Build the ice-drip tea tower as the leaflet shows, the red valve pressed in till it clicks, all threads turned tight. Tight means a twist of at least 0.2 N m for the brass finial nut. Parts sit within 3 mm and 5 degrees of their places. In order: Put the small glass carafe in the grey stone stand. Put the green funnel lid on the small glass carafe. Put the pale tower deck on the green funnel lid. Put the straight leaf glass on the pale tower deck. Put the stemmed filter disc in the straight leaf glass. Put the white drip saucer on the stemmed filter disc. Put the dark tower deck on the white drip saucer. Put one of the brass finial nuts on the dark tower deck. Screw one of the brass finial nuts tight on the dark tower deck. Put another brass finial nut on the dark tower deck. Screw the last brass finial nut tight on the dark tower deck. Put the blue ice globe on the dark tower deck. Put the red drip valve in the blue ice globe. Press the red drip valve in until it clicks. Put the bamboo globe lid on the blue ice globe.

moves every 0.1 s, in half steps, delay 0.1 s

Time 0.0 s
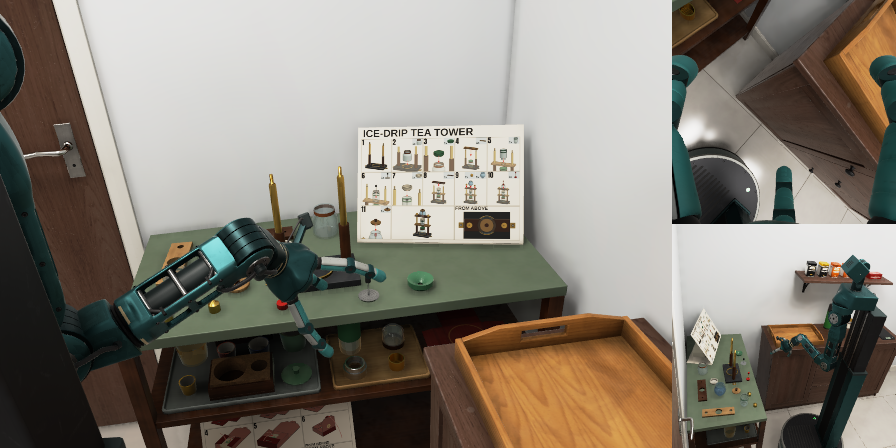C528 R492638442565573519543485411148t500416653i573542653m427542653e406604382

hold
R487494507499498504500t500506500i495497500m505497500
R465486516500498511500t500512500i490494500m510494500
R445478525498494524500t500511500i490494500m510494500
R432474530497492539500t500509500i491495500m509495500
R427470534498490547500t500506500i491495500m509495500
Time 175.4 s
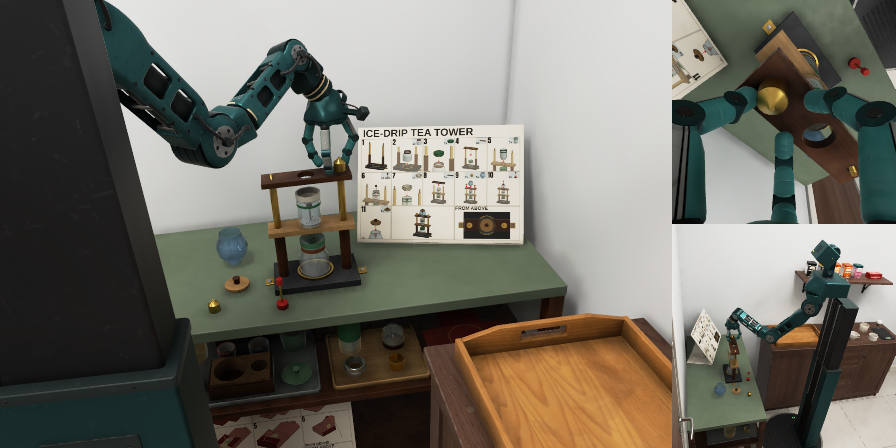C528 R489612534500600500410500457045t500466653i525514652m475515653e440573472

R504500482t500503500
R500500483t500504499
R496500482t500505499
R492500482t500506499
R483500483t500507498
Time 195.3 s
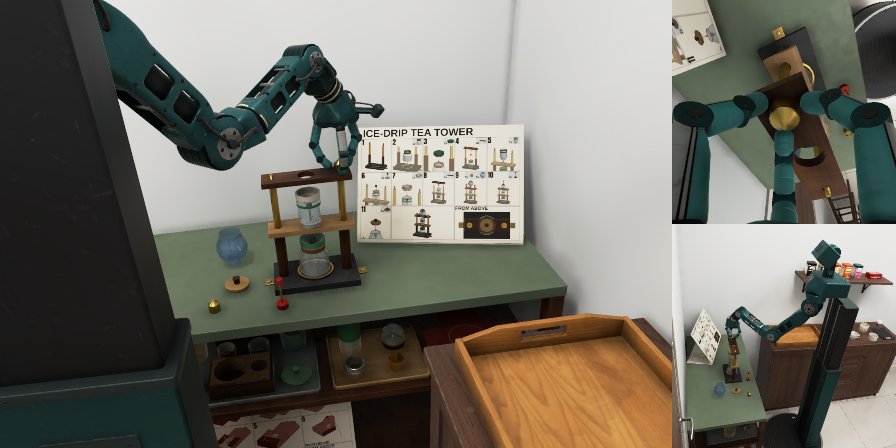C528 R493613535500600500426500433030t500477652i521512652m480511652e443573471

R501500502500510500500t500504500i496498500m504498500
R500500500500522500500t500504500i496498500m504498500
R500498500500538500500t500504500i498499500m499500500
R498500501500558500500t500505497i493496496m508495496
R500500500500572500500t500517491i478487486m523487486
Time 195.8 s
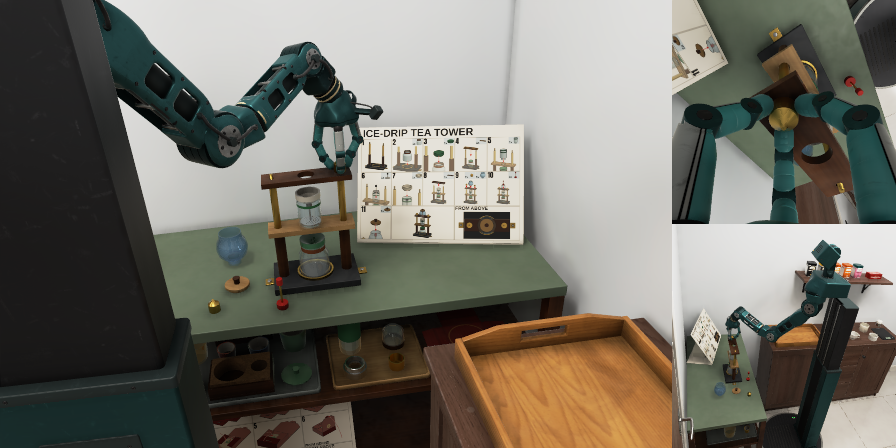C528 R493613535500600500413500451024t500481653i517510653m482510653e442572474

R500500500500580500500t500526484i467481475m533481475
R500498500500582500500t500526484i468481475m533481475
R500496500500580500500t500520489i474485482m526485482
R500494500499580498500t500521488i472484480m527484481
R498494501499582498500t500524486i469482476m530482477
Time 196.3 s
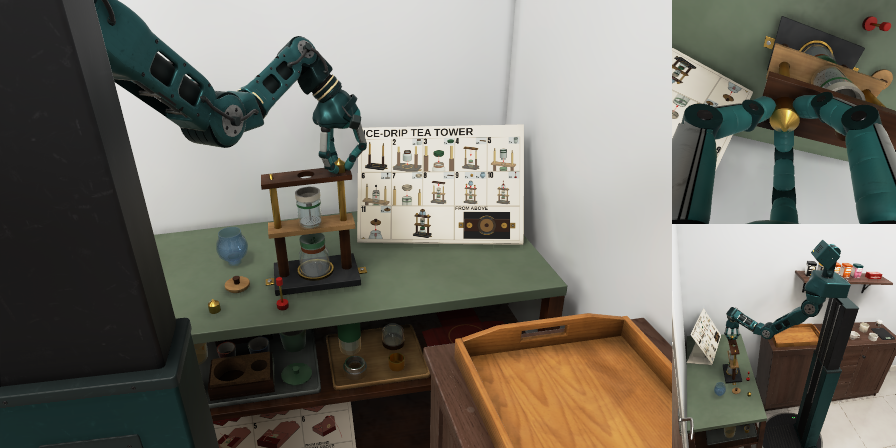C528 R493614535500600500405500530019t500483651i516509652m485509651e444564483

R498494501500582500500t500527483i466480472m533481473
R498494501500582500500t500528482i465480470m534480471
R498494501500578500500i464479470
R498492501502550499500i465480471
R501492502
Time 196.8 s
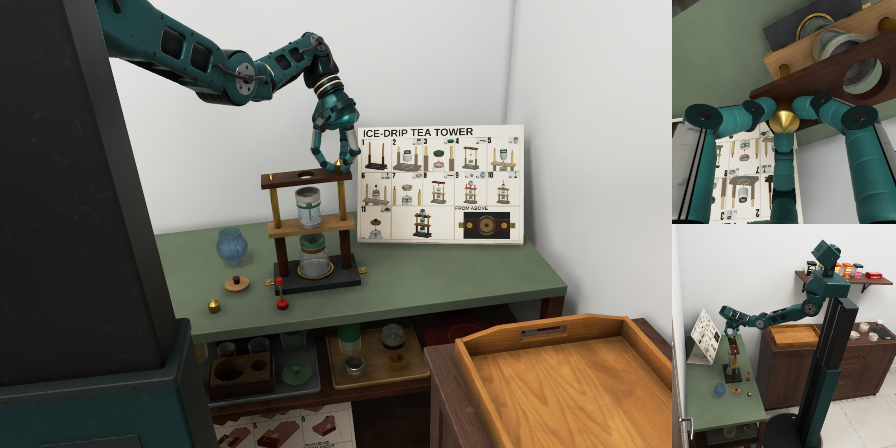C528 R493614534501600500443501582018t500483651i515508651m484509651e450549492

R501492502500506500500
hold
hold
Rt500521488i473485481m529484480
R501492502502504499500t500508497i490494495m511494495
R501494502t500499500i500500501m500500501
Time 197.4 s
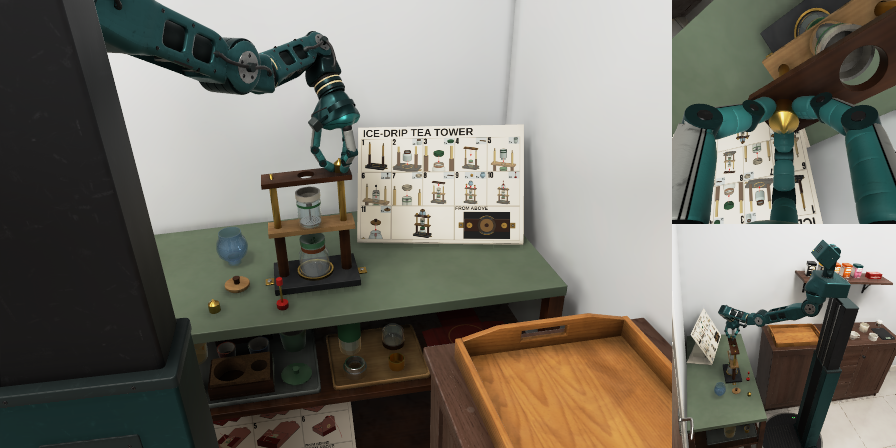C528 R493614534500600499444501583019t500483651i515509651m484509652e450548493

Rt500499500i501500500m499500500
Rt500499499i501500499m499501499
Rt500499499i501500499m498501499
Rt500499499i501500499m498501499
Rt500499499i500500499
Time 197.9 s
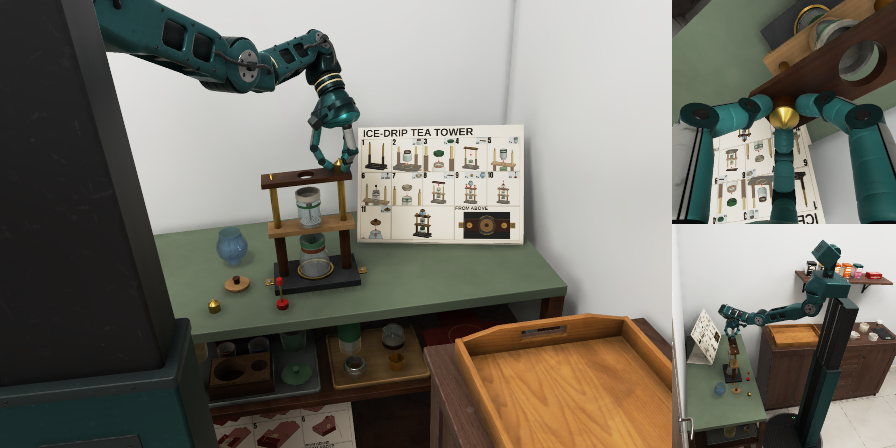C528 R493613535501600500445500583026t500479651i519511652m481511652e450548493

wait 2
R500496500t500501500
R500484500
R500470500
R499462498t500499501i501501501m499501501
R497462499t500497502i502501501m498501501
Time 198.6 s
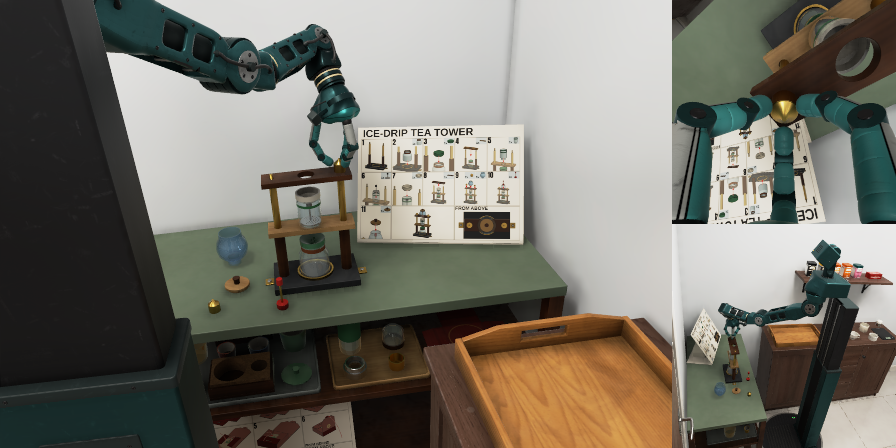C528 R493609535500600500445500583026t500480651i518511651m481511651e450549492

R500476500i503501501
R500492500t500497501
R500500500
hold
R497500503t500497500i503502500m497502500
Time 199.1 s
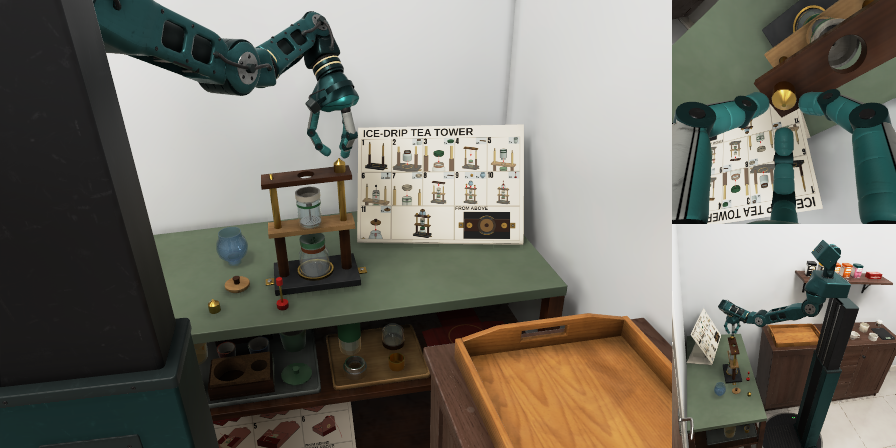C528 R493604535500600500445500583032t500476652i521512652m479512652e450549492

R478498516502494499500t500494500i505503500m495503500
R454496533505486496500m495503500
R429498546512478492500
R410500551521470486500
R399506546526464483500
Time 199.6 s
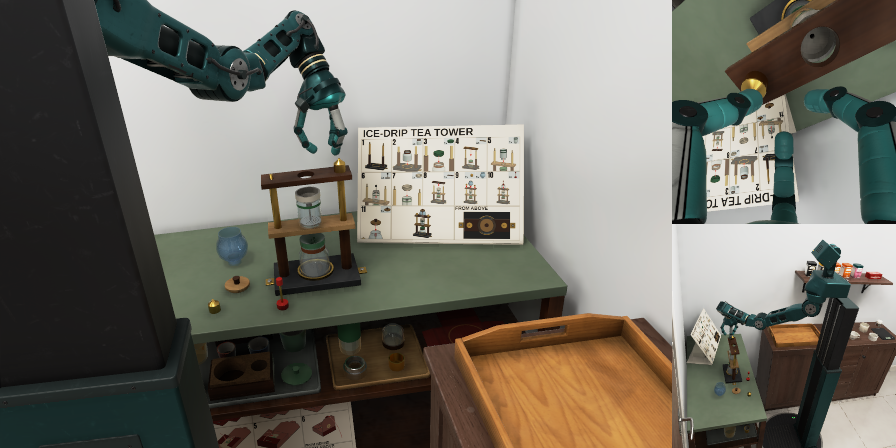C528 R479604544506599509432497573044t500470652i526515652m474515652e439557492

R397510534528460482500
R397516515524456485500
R397522498519454487500
R400530480509454488500
R403534466501454491500
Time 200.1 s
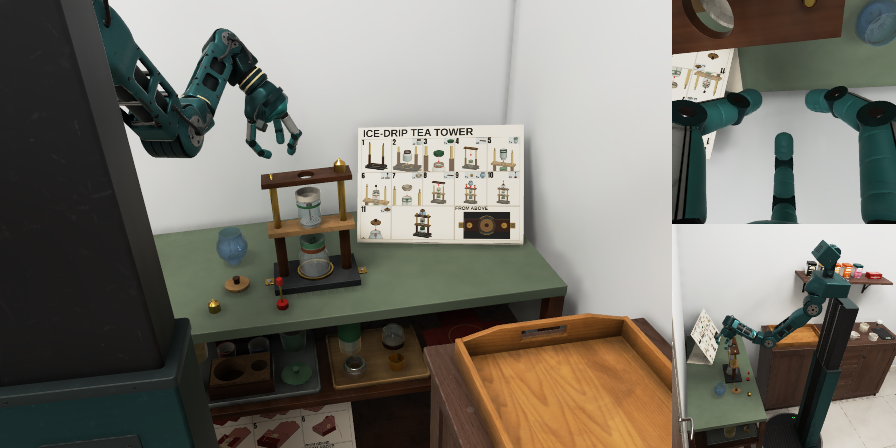C528 R454608548511595531410497543044t500470652i526515652m474515652e420576475

R413536450497454492500
R419536437495454491500
R427534426493454492500
R436532421491456493500
R446534417485458495500
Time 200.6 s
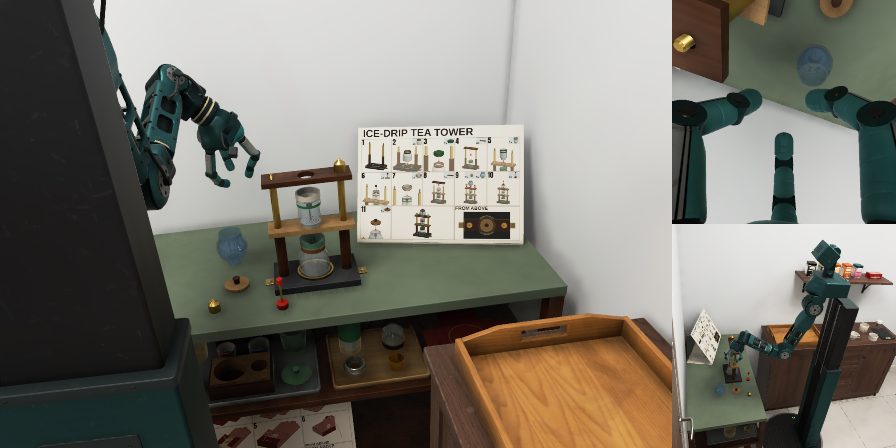C528 R430618530505595530400507497044t500470652i526515652m474515652e412588451

R454540417479458495500
R462556422473460497500
R470572432470464500500
R480586448473468501500
R486598460477470502500
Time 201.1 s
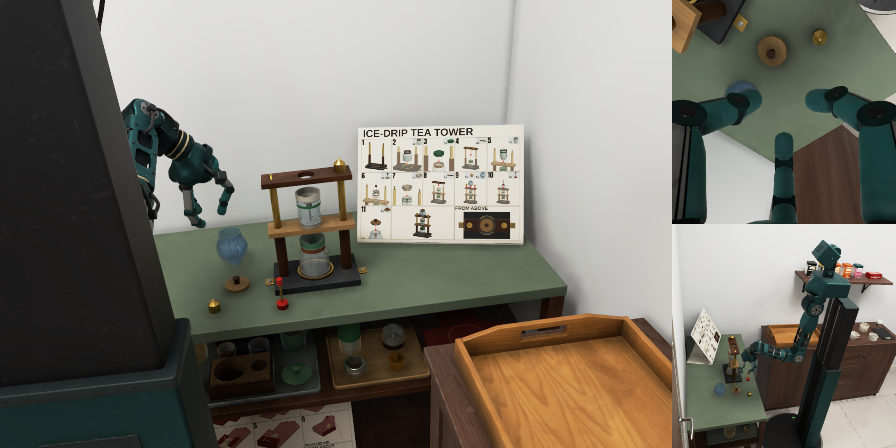C528 R420633511501600510407505463044t500470652i526515652m474515652e412590434

R492604471485478501500
R495604480494486500500
R497602486498492501500
R497598492
R499578498
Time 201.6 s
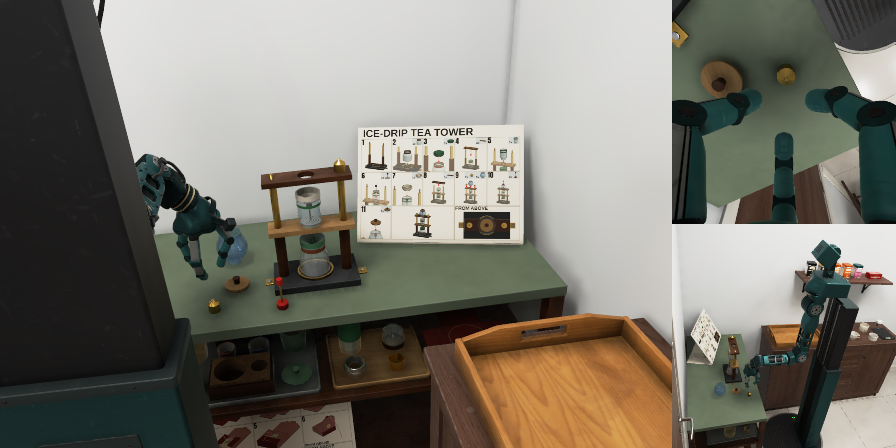C528 R418663504500600500414500449044t500470652i526515652m474515652e412590432

R500554500
R500526500
R500506500
hold
hold
